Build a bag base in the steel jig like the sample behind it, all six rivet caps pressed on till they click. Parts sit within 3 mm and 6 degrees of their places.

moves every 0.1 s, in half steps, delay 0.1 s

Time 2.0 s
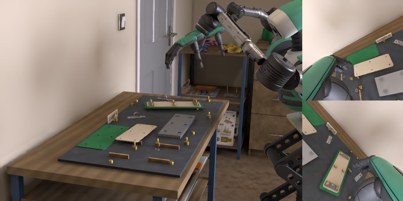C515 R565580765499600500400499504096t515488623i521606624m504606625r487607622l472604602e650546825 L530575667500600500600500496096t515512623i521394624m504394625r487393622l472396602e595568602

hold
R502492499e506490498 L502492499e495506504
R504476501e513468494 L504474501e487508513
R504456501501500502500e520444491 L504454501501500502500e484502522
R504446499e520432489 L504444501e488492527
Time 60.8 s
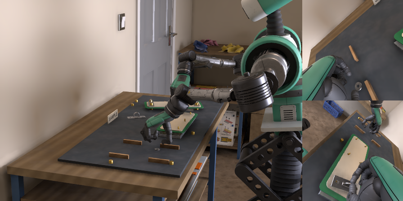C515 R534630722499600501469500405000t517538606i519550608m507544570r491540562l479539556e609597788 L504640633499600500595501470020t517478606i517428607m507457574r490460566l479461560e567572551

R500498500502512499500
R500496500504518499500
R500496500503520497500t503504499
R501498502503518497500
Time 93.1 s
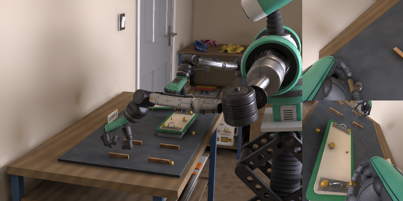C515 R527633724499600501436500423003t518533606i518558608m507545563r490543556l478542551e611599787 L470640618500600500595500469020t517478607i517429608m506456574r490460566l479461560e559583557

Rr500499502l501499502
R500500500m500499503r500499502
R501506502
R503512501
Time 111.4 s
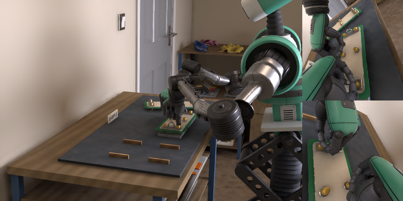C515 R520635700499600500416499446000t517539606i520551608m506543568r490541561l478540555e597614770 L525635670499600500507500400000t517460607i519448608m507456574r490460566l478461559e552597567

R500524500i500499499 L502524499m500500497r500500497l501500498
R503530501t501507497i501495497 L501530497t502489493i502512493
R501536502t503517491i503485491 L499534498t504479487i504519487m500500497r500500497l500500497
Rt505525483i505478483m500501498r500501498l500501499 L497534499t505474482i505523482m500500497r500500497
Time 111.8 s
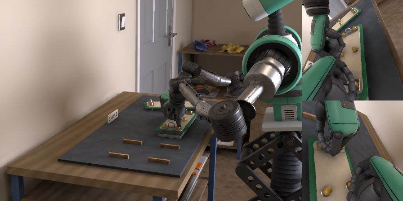C515 R520637700497600500416498446000t517540604i521550605m506543568r490541561l478540555e598615769 L525636671498600502508502400000t517460604i520449605m507456571r490460563l479461557e553597567

R501532502t505526483i504477483m500500497l501501498 Lm500500497l501499498
Rm500500497r500501497l501501498 Li505523483m500500497r500500497l501499498
Rm500500497l500501498 Lm500500497l501499498
Ri505477482m500501498r499501498l500501498 Lm500500497r500499497l500500498
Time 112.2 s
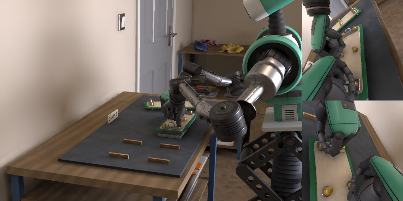C515 R520637699497600499416497446000t517540604i520550605m506544565r490542558l479541553e598615769 L525636671498600502508502400000t517460603i520449605m507456567r490460560l479460554e553598567

R499526503m500501498r499501498 L497526497m500500497l500500498
R499504503 L499502496r500499498l500499498
R503482508503496495500l500500499 L495482497m500499498r500499498
R515470520501486497500t506525480i506477480 L490472501497504499500t505475480i505524480l500499499
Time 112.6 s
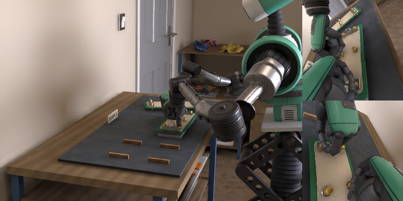C515 R520636700499600500416499446000t516541605i520550607m506545563r490543556l478542551e598615769 L525636671499600501507501400000t517459605i520450607m507456564r490459557l479459552e553597567

R532466532500478500500t505522484i505481484 L485468507500508500500t505477483i505520483r500499499
R545478540501472502500t504519487i504483487m500500501r500500501l500500501 L480476509501510502500t504480486i504517486m500500501
R537490534500478500500i504483486 L479488507501508502500r499499501l500500501
Ri504484487m500500502l501499501 L487496504500504500500m500500502
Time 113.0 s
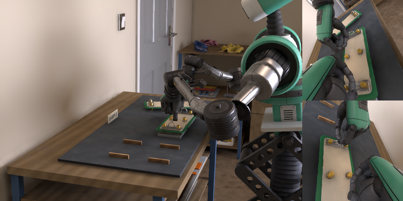C515 R527631706499600500425499433000t516541606i519550607m506545563r490543557l478542551e602611775 L522630672499600501502501400000t517459606i520450607m507455563r490458556l478458551e550597570

Rr500500501l501499501 Lt504479485i504518485r500500501
Rt505520485i505483485 Lt505478483i505519483
Rt504518487i504485487m500501498r500501498l500501498 Lt504480485i504517485m500500497r500499498l500499498
Rt504515489i504487489 Lt503484488i503514489
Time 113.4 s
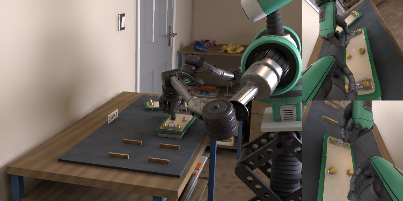C515 R527631707499600500427500432000t516541606i519550607m506545564r490543557l478541552e604610777 L521630672499600501501501400000t517459606i520450607m507455564r490458557l478458552e549598571

Rt503512491i503490492m500501497 Lt503487490i503511491r500499498
R500500500t503509493i503493494m500501497r500501498l500501498 L500500500t502491493i502507494m500499497r500499498l500499498
Rt502505495i502496496r500501498 Lt502495495i502504496r500499498
R509500508500496500500t501500499i501501500m500501498r500501498l500501498 L494500502500502500500t501500498i501499499m500499497r500499498l500499498
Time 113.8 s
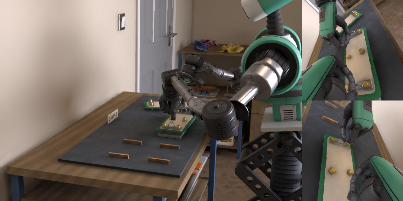C515 R527631707499600500427500432000t516541605i520550606m506546560r490544554l478543549e604610777 L521630672499600500501500400000t517459605i520449606m507454560r490456554l477457549e549598571

R525500523500486500500t501498500i501502501m500499501r500500501l500500501 L483500506500506500500t500501499i500498500m500500502r500500501l501501501
R541500539500476500500i499502501m500498504r500499503l501499503 L470500510500510500500t500501500i499498501m500501505r500501503l501502503
R554502554500468500500m500498506r500498504l501498504 L458502514500514500500m500502506r500502504l501502505
R553508552500466500500t501509494i501492494m500499505r500498504l501498504 L463508515500514500500t501491495i501508495m500501505r500502504l501502504
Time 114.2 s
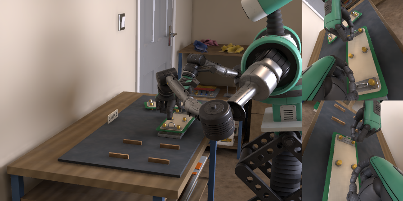C515 R535631715499600500438500421000t517539605i520553607m506545564r490543557l478542551e613606783 L515630674500600500494500400000t517461605i520447607m507455564r490457557l478458551e546599576

R541518539500472500500t504520486i504483486 L479516507t504481486i504517486
R525522523500480500500t505523482i506480482m500500499r500501499l501500499 L494522500t504478482i505520482m500500499r500499499l500500499
R511522509t504519486i505484487m500500497r500501497 L499524498t504482486i505516487m500500497r500499497l500499498
R503522503501498497500t503514490i504487491 L500524500500502500500t503486490i504512491
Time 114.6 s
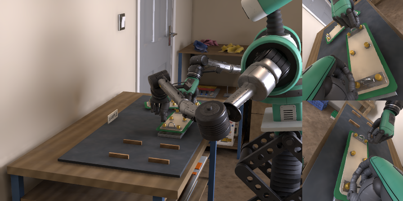C515 R541634720499600500450499413000t517541604i520551605m506544565r490542558l479541553e619603787 L512634675499600500491500400000t517459604i520449605m507456565r490458558l478459553e545601578

R500524500t502510493i503491494m500500497r500501498l500501498 L500524500t502491493i503508494m500500497r499499498l500499498
R500524500t501505496i502495497m500501497r500501498 L500522500t501495496i502504497m500499497r499499498l500499498
R500530500t502513491i503489492m500501498 L499528498t502487492i503511493
R499532503t504523484i505481485m500501500 L499532498t504478484i505519486m500499500l501500500
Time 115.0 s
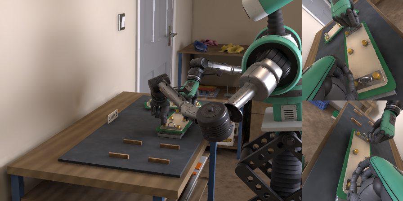C515 R541637720498600500450500413000t518540603i521550604m506545561r490543555l478542550e620604786 L512636675499600501490501400000t518459602i521449604m507455561r490457555l478458550e546602578

R499530503t505525484i504480486m500500501r499500500 Lt504476484i504521485r500500501l500500501
Ri505478485 L497530499m500500501
Rm500500501l500500501 Lt500505504i499496505m499502509r500503508l501503507
Rt501499504i500501504m500498513r500497511l501497510 Lt500501504i499499504m499502513r500503510l501503509
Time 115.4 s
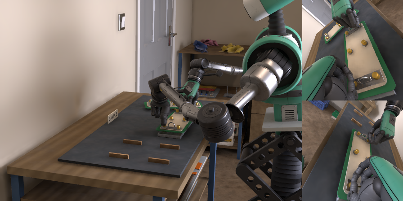C515 R541637720498600500451499413000t517541602i520551604m506545562r490543555l478542550e620604786 L512637675499600502490502401000t517459602i520449604m507455562r490457556l478458551e546602578

R497518505t501500504 L497518499t500500504
R497494505 L497494499t500500504
R495476504501502497500i499500503 L504476505497494499500i500500503
R489468504500506500500t500503502 L517464520500486500500t501498502i500501502
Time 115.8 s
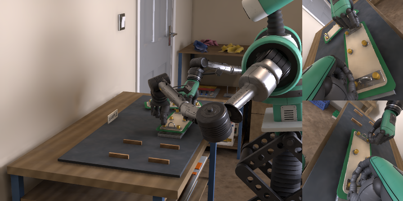C515 R541635721500600501450501413000t517540606i520553608m506543574r490540566l479539560e619604787 L512635675500600500491500400000t517460606i519447608m506457574r490460566l478461560e545602578

R485470505500508500500t502509495i501492495m500500499r500500499l500501499 L534466533501478502500t502493496i501507496m500500499l501500499
R477480508500510500500t504519487i504482487m500500497r500500497l500500497 L548480541501472502500t503482488i503517488m500500497r500500497l501500497
R468488511500512500500t506526477i507475478m500500497l501500497 L552494548500468500500t505474479i506524479m500500497
R463498510500512500500i506476479m500500497r500500497l501500497 L551500550500468500500t505474478m500500497r500500497l501500497
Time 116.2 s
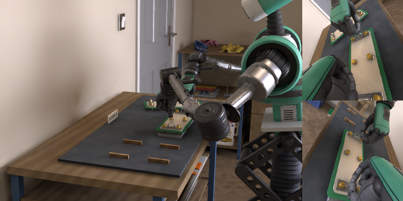C515 R537631722500600501445500416000t517542606i519551607m507543572r490540564l479539558e617603786 L520630682499600500508501400000t517459606i519449607m506457572r490460564l479461558e544602580

R461504511500510500500m500500497r500500497l501501497 L549502551500468500500i506523479m500500497r500500497l501500498
R465508510500510500500t505525479i506477480m500500497 L550504549500468500500t505475479i506522480m500500497l501500498
R473512509501510502500t504520484i505482485m500500497r500500497l500500498 L546508542502472499500t504479483i505519484m500500497r500500497l500500498
R483514506499508503500t503514489i504487490m500500497r500501497l500500498 L533516529502478499500t503483487i504515488m500500497r500499497l500500498
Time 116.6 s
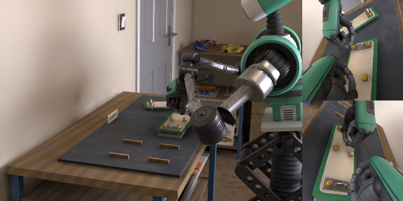C515 R529632724500600501439501421000t517542606i519551608m507543569r490540561l479540555e612605785 L530631692499600500530501405000t517458606i519449607m506457569r490460561l479461555e543607587

R492518503500506500500t502510492i503491493m500500497l500500498 L518522517500486500500t502488490i503511491m500500497l500500498
R498520501t502507494i502493495m500500497r500501497l500501498 L506524506t502493494i502507495m500500497r500499497l500499498
R500522500t501503497i502498498m500500497l500501498 L503524501t501498497i502502498m500500497l500499498
R500524500t500499499i501501500m500500497r500501497l500501498 L499524498t500501499i501498500m500500497r500499497l500499498
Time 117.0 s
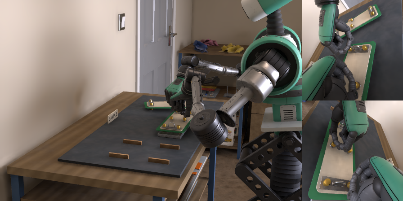C515 R528635725500600501436500423000t517541606i519551607m507543565r490541557l478540552e612606784 L533635696499600500538501408000t517459606i519449607m506457565r490459557l479460552e544611591

R500524500i501502500m500501499r500502499l500501499 L499524498t501496498i501502499m500498499r500498500l500499499
R501530502t502509495i501493496m500501502r500501502l500500502 L499530498t502485491i502513492m500499502r500499502l500499501
R501534502t504519488i503484489 L497532499t505477484i504521485
Rt506526482i506478484m500500501r500500501l501500501 L497532499t506475482i505523483m500500501r499500500
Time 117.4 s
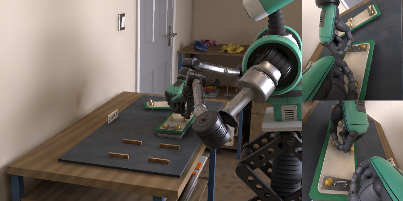C515 R528637724498600501436499423000t517541603i520552604m507544564r490542557l478541552e613607783 L534636696498600502538503408000t516459603i520448604m506455564r490458557l478459552e545612591

Rm500501499r500500499l501501499 Lt506474482m500500499l500500499
Rt506526483i506477484 Lr500499498
R497530505m500501498r500501498 Lm500499498
R497520505t505523485i505479486m499500500r500500499l499500500 L496520499t506477485i505521486m500499500
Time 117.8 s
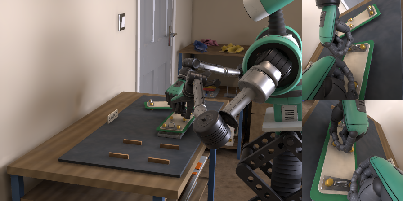C515 R528637724498600501436499423000t517541603i520552605m507545564r490542557l479542552e613607783 L534636696498600502538503408000t516458603i520448605m506456564r490457556l478459551e545612591

R497496505t502508498i501495497m500500502r500499502l500498502 L495498497t503491498i501506497m500501503r500500503l501500502
R497472503t498486506i497518504m500499507r500497505l500499504 L496474499t500516505i497483504m500503506r500503505l501502507
R497454503t498476505i496527503m500499509r500498508l501498506 L496454499t499525504i496473503m500501509r500502508l501502505
R504442507500506500500t499474503 L498444488t498526503m500500507l500501503
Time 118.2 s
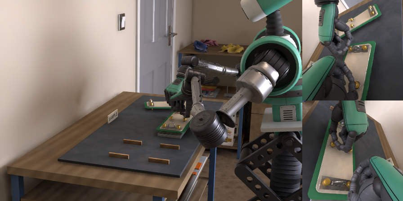C515 R527632725500600501436500423010t515531609i517567609m507544570r490540562l478540556e611605784 L533632696499600500538501408010t516470608i517434609m506457569r490459561l479461556e543611592

R512442523501518502500m500500504r500500504l501499504 L492448463t499515500m500499505r500500504l500500502e492466471
R516446541500528500500t501493499m500500502l500500502 L483456438
R517452558500532500500i500501500r500500501 L476464424i500499500r500500502
R520458565500534500500 L474470418l501500502
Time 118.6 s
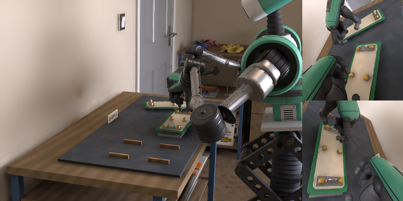C515 R530622731499600501426500433032t516515608i516579609m506544574r490540565l479539559e614601787 L531623687499600501538501408031t515485608i516421609m506456574r490459565l478461558e543605586

R523460568500534500500 L473474414
R521464563500532500500 L473476414
R517472549499526498500 L473476414
R511482532499516498500 L473476414
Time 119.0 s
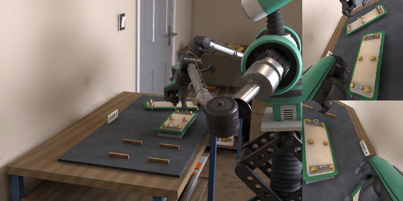C515 R534614745499600501412499453032t516514608i516579609m506544574r490540566l478539559e625592793 L525617669499600501538501408031t515485608i516421609m506456574r490459567l479461560e550595568

L473478414
R499498504 L474480422
L479484437
L486490458
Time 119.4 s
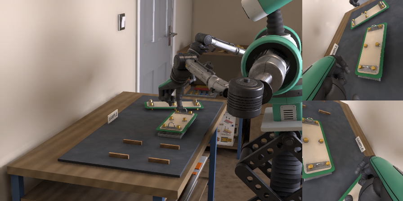C515 R535612747500600500410500457032t516514608i516579609m506544574r490540566l478539559e629589794 L520613652499600501538501407031t515485608i516421609m506456574r490459567l479461560e562576554

L494496481
hold
L500500500
hold
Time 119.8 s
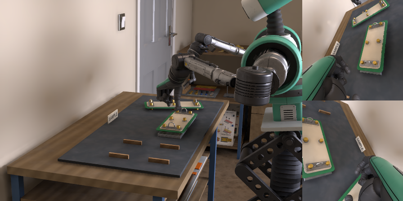C515 R535612747500600500410500457032t516514608i516579609m506544574r490540566l478539559e628589794 L518612648499600500538501407031t515485608i516421609m506456574r490459567l479461560e567567551

hold
hold
hold
hold
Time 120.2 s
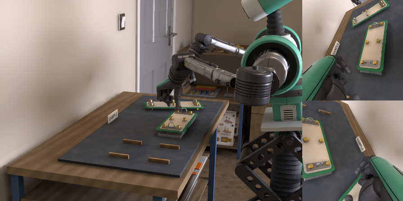C515 R535612747500600500410500457032t516514608i516579609m506544574r490540566l478539559e628589794 L518612648499600500538501407031t515485608i516421609m506456574r490459567l479461560e567567551

hold
hold
hold
hold
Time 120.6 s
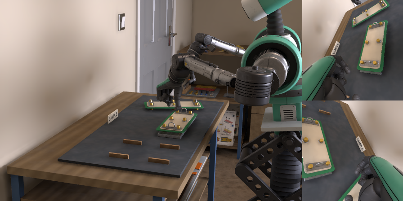C515 R535612747500600500410500457032t516514608i516579609m506544574r490540566l478539559e628589794 L518612648499600500538501407031t515485608i516421609m506456574r490459567l479461560e567567551

done
